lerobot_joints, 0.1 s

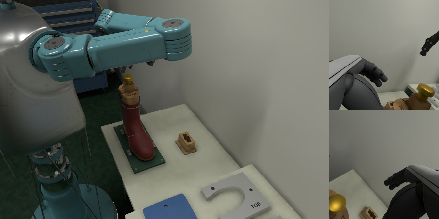R joints 106 47 -98 144 61 -98 111, 374 -175 415, 0 0 -100, 96 -27 0, 96, tips 15 -12 123, 21 105 125, 4 107 125. L joints 47 38 -66 98 115 -26 1, 424 -15 328, -38 -82 -44, -86 48 -15, 66, tips 16 -6 124, 21 -87 126, 4 -87 125. Torso joints 380. Base. Camera -256 -856 924, 60 51 -62, 65 -76 1
{"right_j1.pos": 106.2, "right_j2.pos": 46.5, "right_j3.pos": -97.8, "right_j4.pos": 143.8, "right_j5.pos": 61.1, "right_j6.pos": -98.1, "right_j7.pos": 111.3, "right_grip.pos": 100, "right_thumb_x.pos": 14.9, "right_thumb_y.pos": -11.9, "right_thumb_z.pos": 123.1, "right_index_x.pos": 20.9, "right_index_y.pos": 104.8, "right_index_z.pos": 124.5, "right_middle_x.pos": 4.4, "right_middle_y.pos": 106.9, "right_middle_z.pos": 125.4, "left_j1.pos": 47.1, "left_j2.pos": 38.4, "left_j3.pos": -66.0, "left_j4.pos": 98.5, "left_j5.pos": 115.2, "left_j6.pos": -26.1, "left_j7.pos": 1.4, "left_grip.pos": 68, "left_thumb_x.pos": 15.5, "left_thumb_y.pos": -6.3, "left_thumb_z.pos": 124.2, "left_index_x.pos": 20.8, "left_index_y.pos": -86.7, "left_index_z.pos": 125.7, "left_middle_x.pos": 4.2, "left_middle_y.pos": -87.3, "left_middle_z.pos": 125.4, "t1.pos": 380.1, "forward.pos": 0.0, "left.pos": 0.0, "turn_left.pos": 0.0}

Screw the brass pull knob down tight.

{"done": true}
